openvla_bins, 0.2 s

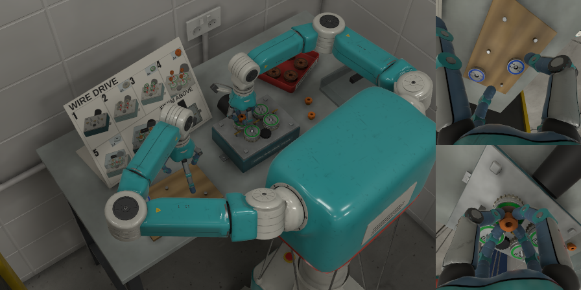R 74 -86 1727, 0 60 80, 88 -39 28, 20, tips 0 -16 123, 17 0 123, 0 17 122, -17 0 122. L -103 59 1581, 1 59 81, 93 -30 21, 60, tips 0 36 123, 90 0 114, 0 -37 123, -96 0 109. Base. Camera 1453, -1 -60 -80

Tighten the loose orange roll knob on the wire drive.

128 128 128 129 181 199 11 128 128 128 128 128 128 128 128 128 128 128 128 128 128 128 128 128 128 120 128 128 128 128 128 128 128 128 128 128 128 128 128 128 128
